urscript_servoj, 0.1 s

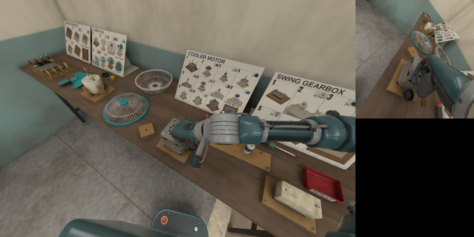R joints 94 42 -102 136 56 -47 39, 375 49 118, 10 6 -99, 39 91 10, 0, tips 18 38 105, 18 58 108, 6 43 63, -10 41 57, -21 41 52. Torso joints 638. Base. Camera 128 11 556, 63 13 -76, 20 -98 0
servoj([1.6367, 0.7320, -1.7772, 2.3651, 0.9841, -0.8264, 0.6808])
rq_move(255)
set_thumb([0.018, 0.038, 0.105])
set_index([0.018, 0.058, 0.108])
set_middle([0.006, 0.043, 0.063])
set_ring([-0.010, 0.041, 0.057])
set_little([-0.021, 0.041, 0.052])
set_torso([0.638])
set_base([0.000, 0.000, 0.0000])

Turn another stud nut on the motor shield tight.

servoj([1.5123, 0.7123, -1.6676, 2.4147, 0.8163, -1.0283, 0.9243])
set_thumb([0.019, 0.049, 0.099])
set_index([0.021, 0.047, 0.101])
set_middle([0.006, 0.045, 0.063])
set_ring([-0.010, 0.042, 0.057])
set_little([-0.021, 0.042, 0.051])
set_torso([0.637])
